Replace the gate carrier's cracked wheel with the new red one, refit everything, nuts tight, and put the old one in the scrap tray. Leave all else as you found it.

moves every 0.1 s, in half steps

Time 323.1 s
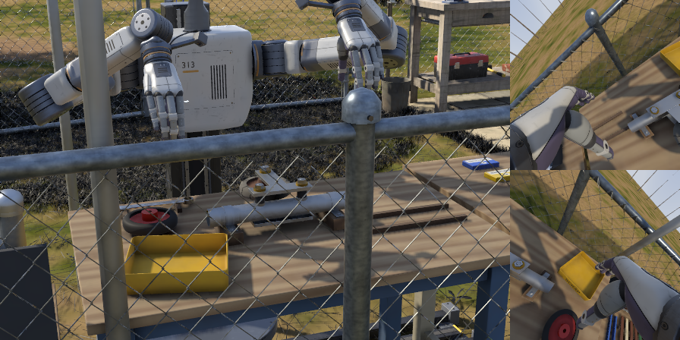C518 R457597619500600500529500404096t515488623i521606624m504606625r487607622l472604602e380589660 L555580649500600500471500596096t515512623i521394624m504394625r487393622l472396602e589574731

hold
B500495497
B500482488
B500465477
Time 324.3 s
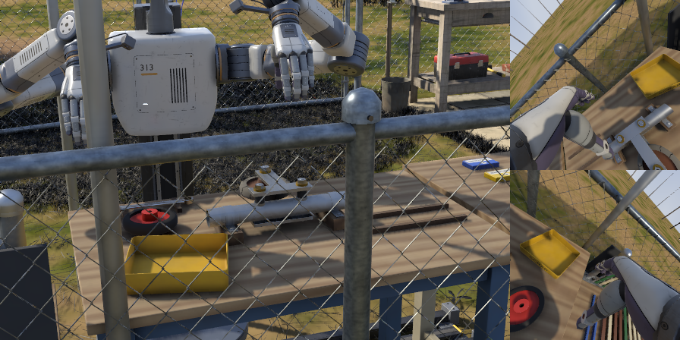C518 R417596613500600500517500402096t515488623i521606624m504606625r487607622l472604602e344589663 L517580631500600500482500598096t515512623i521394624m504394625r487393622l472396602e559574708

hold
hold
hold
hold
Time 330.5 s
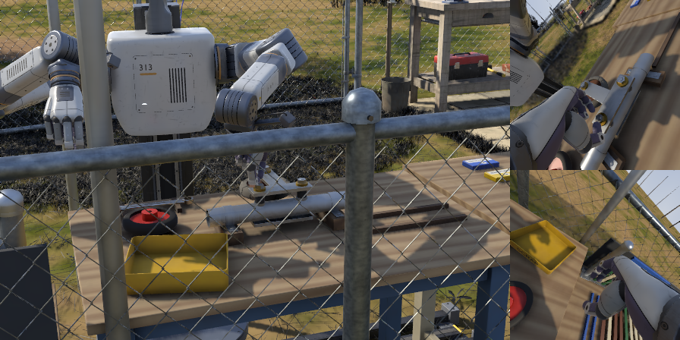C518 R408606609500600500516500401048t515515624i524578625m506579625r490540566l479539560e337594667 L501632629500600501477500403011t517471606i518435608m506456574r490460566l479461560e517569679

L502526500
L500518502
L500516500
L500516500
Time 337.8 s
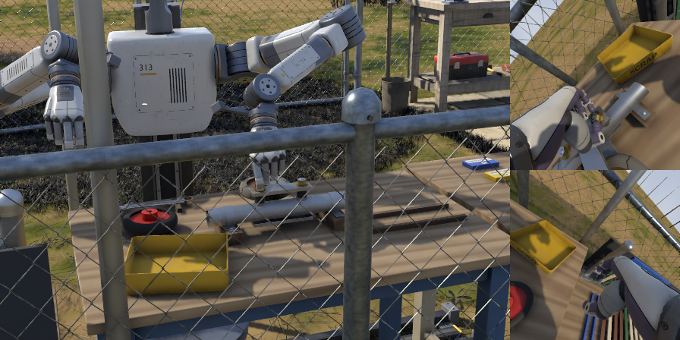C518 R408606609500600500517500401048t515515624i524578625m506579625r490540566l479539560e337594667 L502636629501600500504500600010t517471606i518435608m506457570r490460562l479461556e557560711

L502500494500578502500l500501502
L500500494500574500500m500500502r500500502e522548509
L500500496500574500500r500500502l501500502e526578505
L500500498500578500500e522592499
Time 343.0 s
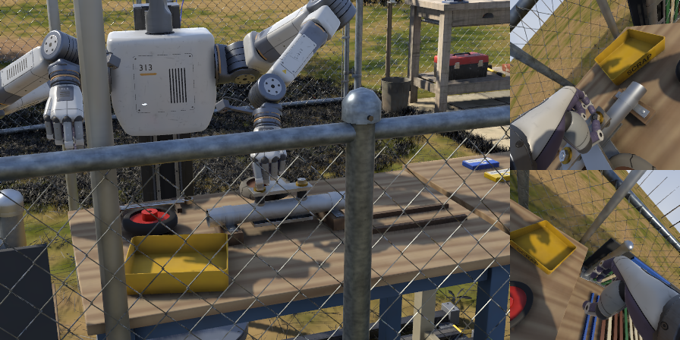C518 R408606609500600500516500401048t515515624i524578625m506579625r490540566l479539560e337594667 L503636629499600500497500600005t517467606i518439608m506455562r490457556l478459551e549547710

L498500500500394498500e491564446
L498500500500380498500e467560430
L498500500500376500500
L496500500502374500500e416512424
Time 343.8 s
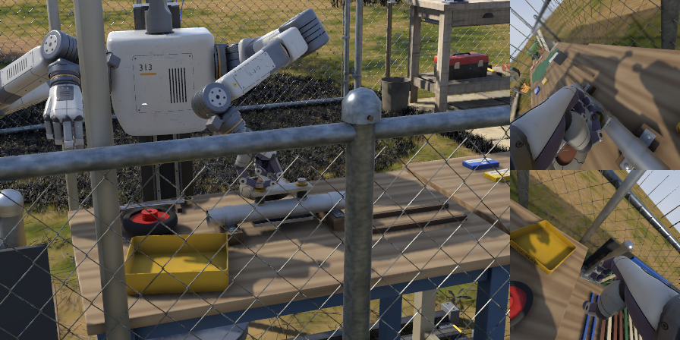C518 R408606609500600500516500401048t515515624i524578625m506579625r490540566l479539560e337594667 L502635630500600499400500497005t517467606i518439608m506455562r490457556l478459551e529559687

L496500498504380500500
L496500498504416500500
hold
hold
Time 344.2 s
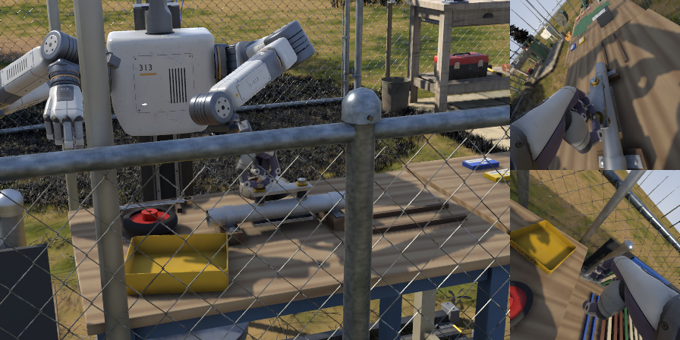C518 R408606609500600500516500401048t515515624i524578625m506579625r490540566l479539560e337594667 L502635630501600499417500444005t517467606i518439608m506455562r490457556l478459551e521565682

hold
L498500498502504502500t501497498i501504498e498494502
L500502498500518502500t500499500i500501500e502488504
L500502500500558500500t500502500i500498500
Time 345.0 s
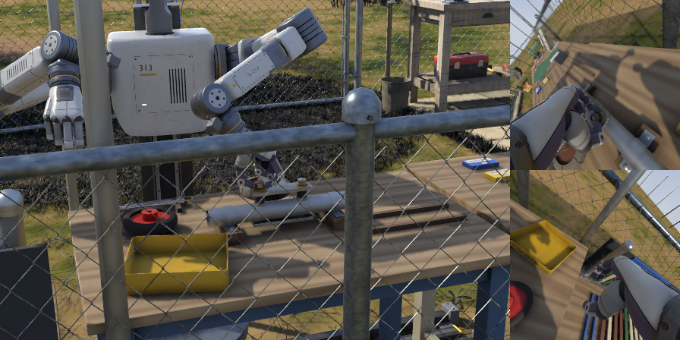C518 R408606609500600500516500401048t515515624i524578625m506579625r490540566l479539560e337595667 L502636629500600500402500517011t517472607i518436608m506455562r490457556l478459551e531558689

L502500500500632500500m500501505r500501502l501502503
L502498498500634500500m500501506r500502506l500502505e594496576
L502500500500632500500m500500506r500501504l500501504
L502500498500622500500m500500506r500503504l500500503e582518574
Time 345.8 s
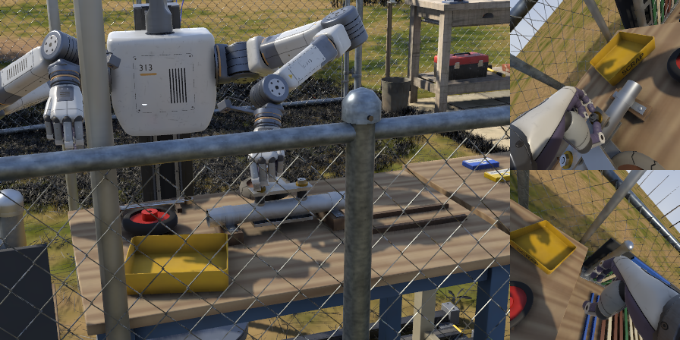C518 R408606609500600500516500401048t515515624i524578625m506579625r490540566l479539560e337595667 L502636629501600500518500598010t517471606i518435608m506457574r490461564l478460557e558560713

L500498496500572502500r500499501e527550513
L500500496500574500500r500499501e526578503
L502502498500576500500r500499501l501500501e520588495
L502502498500580500500
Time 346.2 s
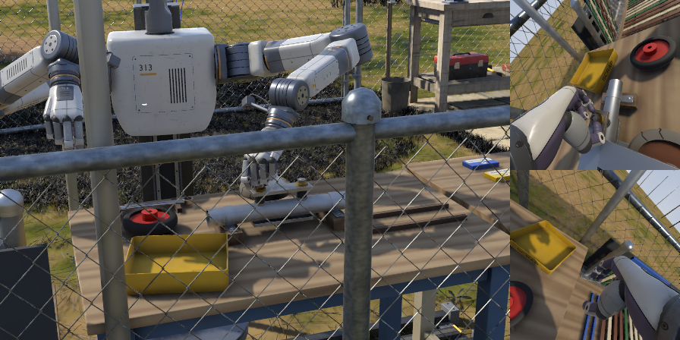C518 R408606609500600500516500401048t515515624i524578625m506579625r490540566l479539560e337594667 L502635629500600500562500579010t517471606i518435608m506457574r490460565l478460559e563572714

L500502498500586500500
L498500498500596500500
L496500498500606500500e457534438
L496500498500616500500
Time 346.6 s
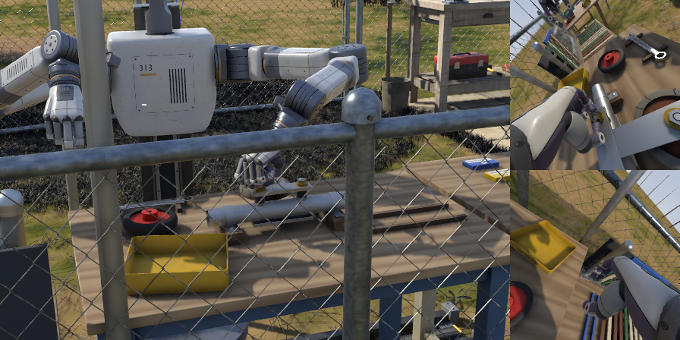C518 R408606609500600500516500401048t515515624i524578625m506579625r490540566l479539560e337594667 L502636628500600500596500529010t517471606i518435608m506457574r490460566l479460559e559582706

L496502500500626500500
L496502500500632500500e399512407
L496502502500636498500
L496500502500636498500
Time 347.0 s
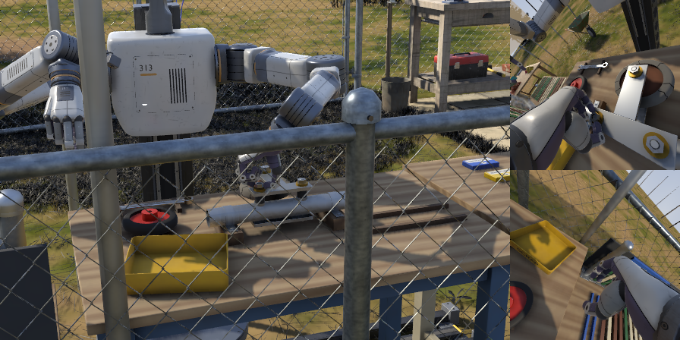C518 R408606609500600500516500401048t515515624i524578625m506579625r490540566l479539560e337594667 L501636628499600500585500447010t517471606i518435608m506457574r490460566l479460559e541585690

L496500502500630498500e391488439
L498500502500622498500e404460455
L502498502498608496500e424438470
L502496502500588496500e443442485
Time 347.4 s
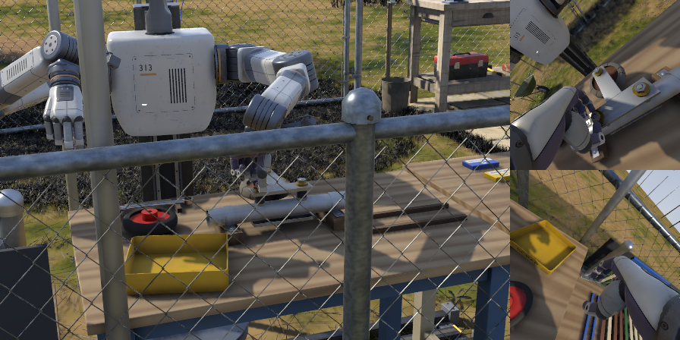C518 R408606608500600500516500401048t515515624i524578625m506579625r490540566l479539560e337594667 L501636629498600500529500404010t517471606i518435608m506457574r490460566l479460559e523579680

L502498502500552496500
L502500500500520498500
hold
hold
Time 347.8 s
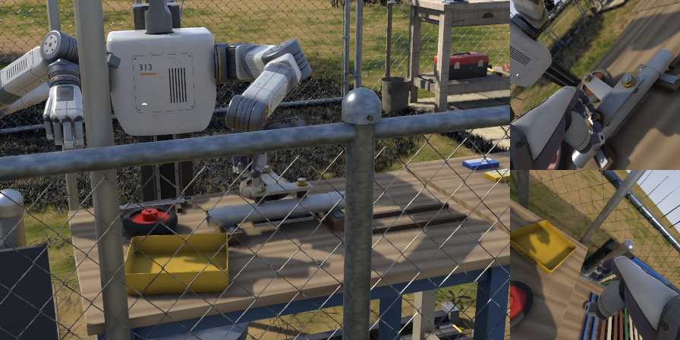C518 R408606609500600500516500401048t515515624i524578625m506579625r490540566l479539560e337594667 L501636629500600500498500400010t517471606i518435608m506457574r490460566l479460559e520575679

L500500500500502500500t500496500i500504500
L500500500500504500500t500495500i500505500
Li500505500
L500500500500500500500t500499500
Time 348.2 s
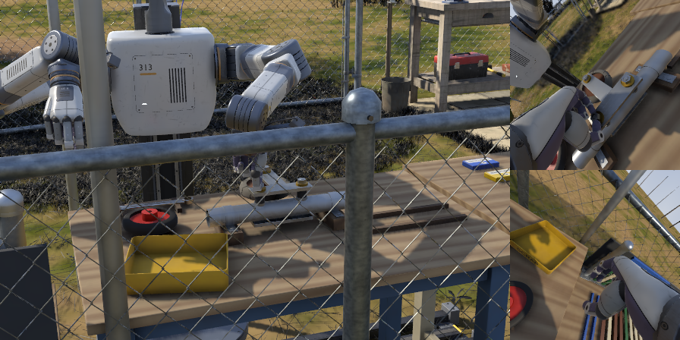C518 R408606609500600500516500401048t515515624i524578625m506579625r490540566l479539560e337594667 L501636629500600500496500400006t517468607i518438608m507457574r490460566l479460559e519575679

L500500500500494500500t500500499i500503498
L500500500500480500500t501497498i501505497m500500497r500500497l500500498
L502502498500442500500t501494497i502507496
L502500496500400500500i501506497m500500497r500500497l501500497e547508520
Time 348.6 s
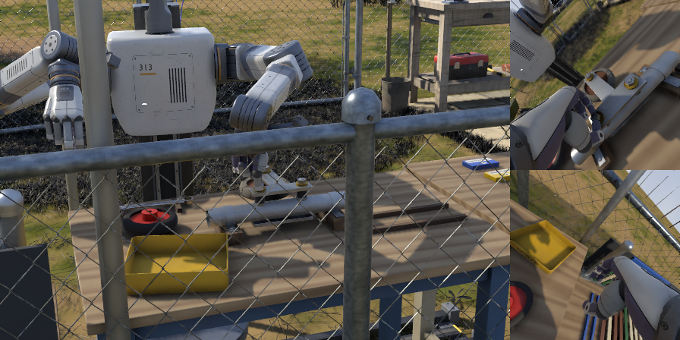C518 R408606609500600500516500401048t515515624i524578625m506579625r490540566l479539560e337594667 L501636629500600500511500401005t518468606i518439608m507457571r490460564l479460558e521576680

L502500496500374500500t500494497i501507497m500500497r500500497
L504498496500366500500m500500497r500500497l501499498e597490549
L504498498500364500500t501494498m500500497r500500497l500500498
L504498498498366502500m500500497r500500497l500500498
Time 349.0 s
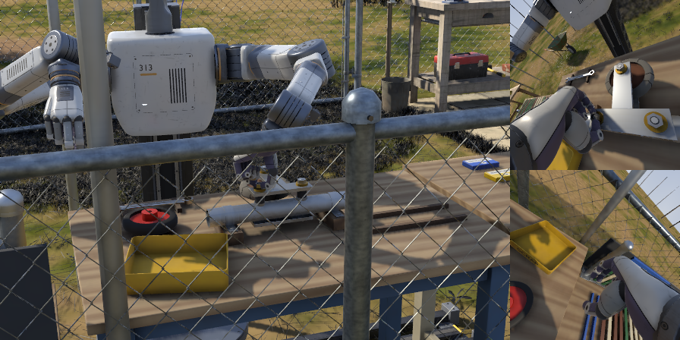C518 R408606609500600500516500401048t515515624i524578625m506579625r490540566l479539560e337594667 L501636629501600500575499434004t517467606i518440607m507457568r490460561l479460555e537576688

L504498498498364502500
L504498500498368502500i501507497m500500497r500499497l500499498
L502498500498372502500e572460589
L502498502498380502500
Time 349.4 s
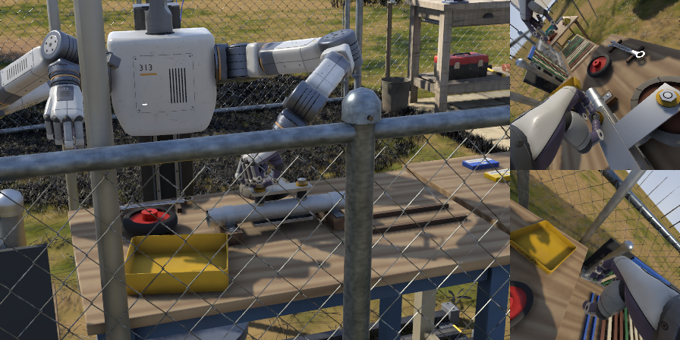C518 R408606609500600500516500401048t515515624i524578625m506579625r490540566l479539560e337594667 L502636628501600501597499525004t517467606i518440607m507457565r491459558l479459553e555571705

L500498502498396502500m500499498r499499499l500499498e519428553
L500498502498416502500
L498500500498428500500
L498500500500434500500r500499499
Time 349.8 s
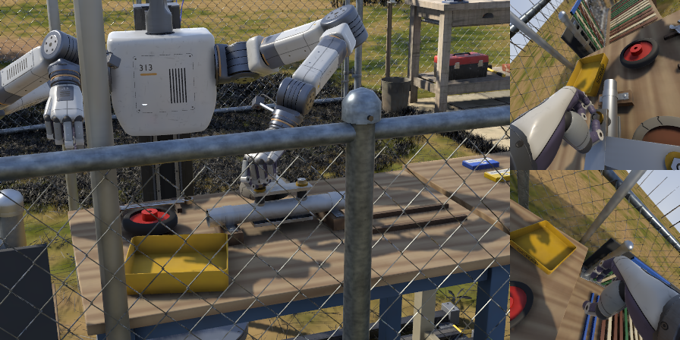C518 R408606609500600500516500401048t515515624i524578625m506579625r490540566l479539560e337594667 L503636629500600500565500576004t517467606i518440608m507456563r490458557l478458551e556558712

L500498502500438500500e446410497
L500500502500444500500e458440496
L498500500500448500500e474468495
L498500500500450500500e486486495
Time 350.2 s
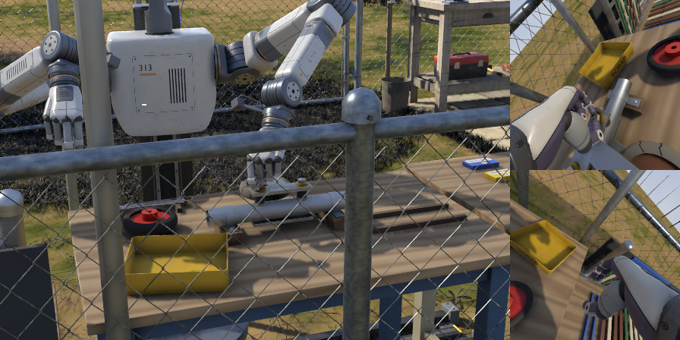C518 R408606609500600500516500401048t515515624i524578625m506579625r490540566l479539560e337594667 L503636629500600500532500595004t517467606i518440608m507456563r490458556l478458551e549545712

L498500500500452500500e494500492
L498500500500448498500e506518490
L498500500502426498500e513544479
L498500500500402498500e508564460
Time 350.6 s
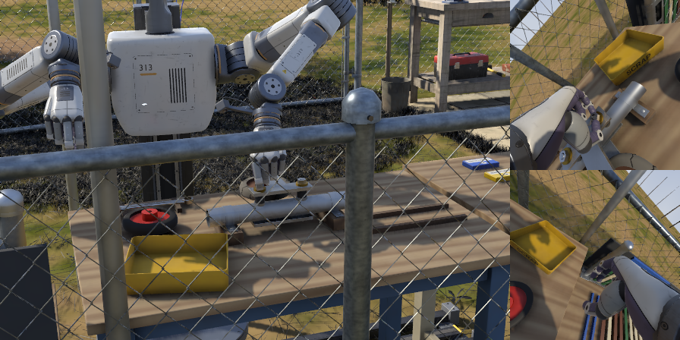C518 R408606609500600500516500401048t515515624i524578625m506579625r490540566l479539560e337594667 L503636629500600500497500600004t517467606i518440608m507456563r490458556l478458551e549548710

L498500500500382500500e489572440
L498500500500372500500
L498500500502364500500
L496498500502364498500
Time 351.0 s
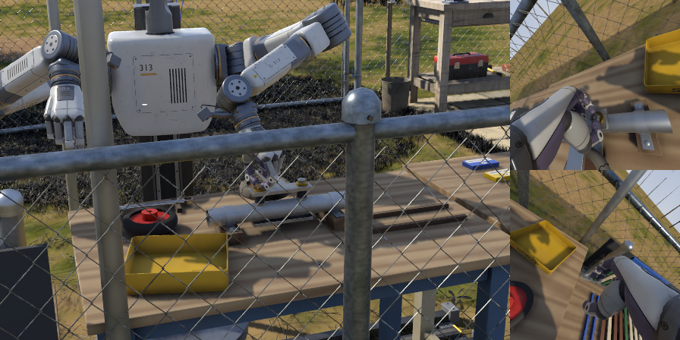C518 R408606609500600500516500401048t515515624i524578625m506579625r490540566l479539560e337594667 L503636630499600499433500574004t517467606i518440608m507456563r490458556l478458551e543557698

L496500500502364498500e406516426
L496500500502366498500e407516436
L496500498502364500500
L496500498502364500500e430538453
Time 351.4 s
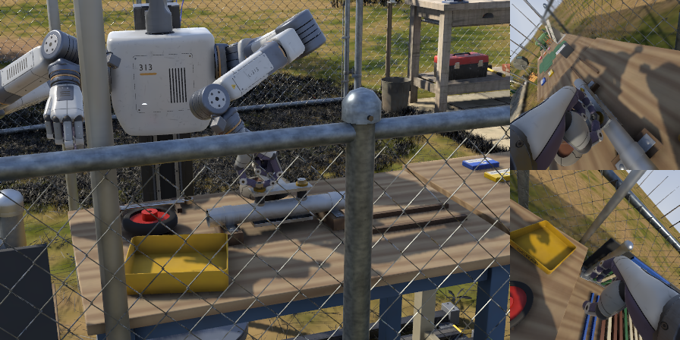C518 R408606609500600500516500401048t515515624i524578625m506579625r490540566l479539560e337594667 L502635630500600498401500485004t516467606i518440608m507456563r490458556l478458551e527560686

L496500498504400500500
L498500500504448500500
L498500500
hold
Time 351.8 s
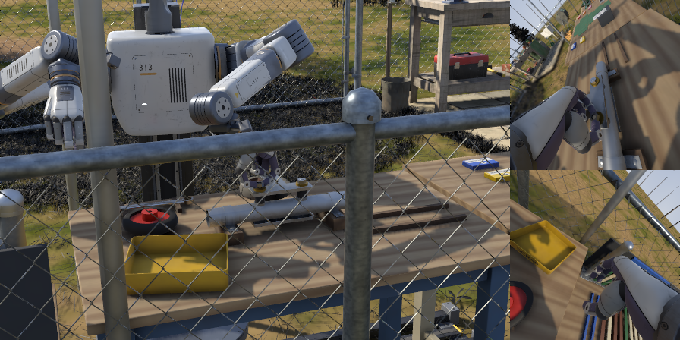C518 R408606609500600500516500401048t515515624i524578625m506579625r490540566l479539560e337594667 L502635630501600499418500443004t516467606i518440608m507456563r490458556l478458551e521565682

hold
L498500500502506502500t502496498i501504498
L500502500502518502500t500499500i500501500
L500502500502558502500t500502500i500499500
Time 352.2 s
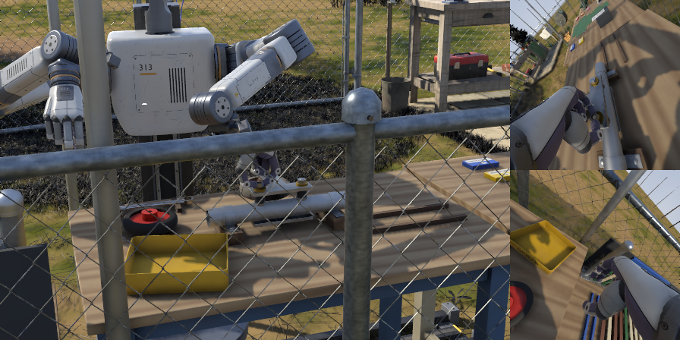C518 R408606609500600500516500401048t515515624i524578625m506579625r490540566l479539560e337594667 L502635630500600499415500447004t517467606i518439608m507456563r490458556l478458551e521564682

L502502500502600500500t500504502i500497500e539468528
L504502500502628500500t500504500i500497499
L504500500500634500500e569460553
L502500500500632500500
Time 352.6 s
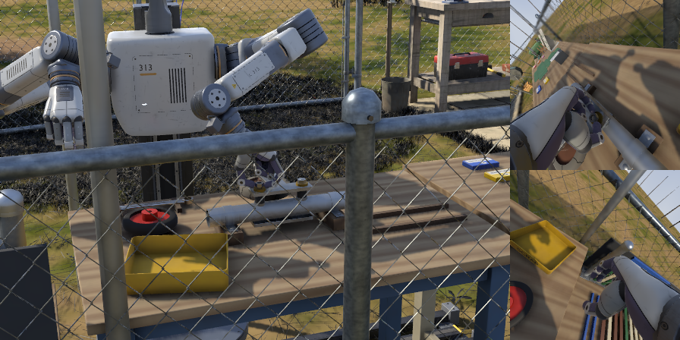C518 R408606609500600500516500401048t515515624i524578625m506579625r490540566l479539560e337594667 L502636629500600500401500517010t517471607i518436608m507456563r490458556l478458551e531558689

L502500500500634500500
L502500500500632500500i499499500m500501505r500502503l500501501e594500576
L504500500500630500500i500499500m500502507r500502506l500502505
L502500498500622500500t501500500m500502507r500502506l500502504e580516574
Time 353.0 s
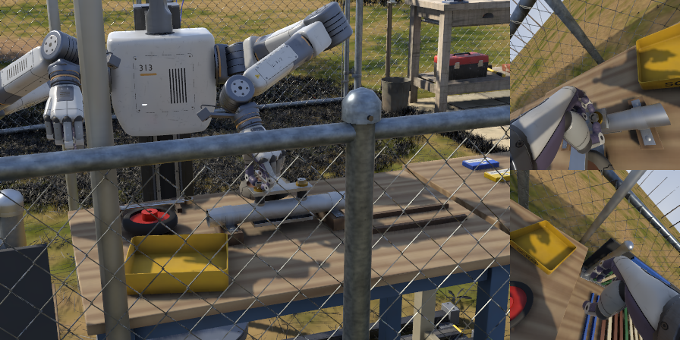C518 R408606609500600500516500401048t515515624i524578625m506579625r490540566l479539560e337594667 L502636629500600500442500581011t517471606i518435607m507456565r490459557l478459551e548557703

L502500498500612500500m500500506r500500503l501501506
L502498496498600502500m500499505r500500502
L502500496500588502500r500500502l501500504e534520534
L502500496500578502500l500500502
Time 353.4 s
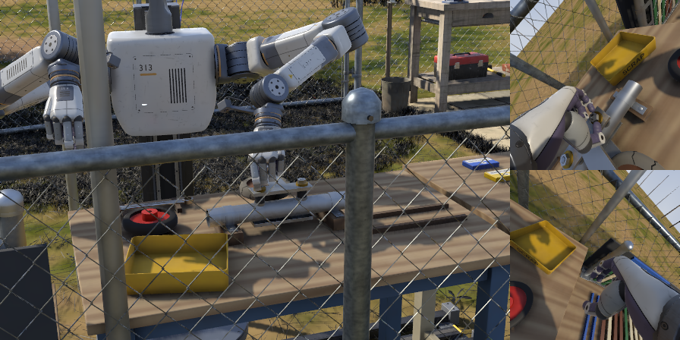C518 R408606609500600500516500401048t515515624i524578625m506579625r490540566l479539560e337594667 L502636629501600500517500598011t518471606i518435607m507457574r490460563l479461558e558561713

L500500494500574502500r500500502e522548509
L500500496500574502500r500500502e528580507
L502502498500578500500r500500502e522588499
L502502498500578500500
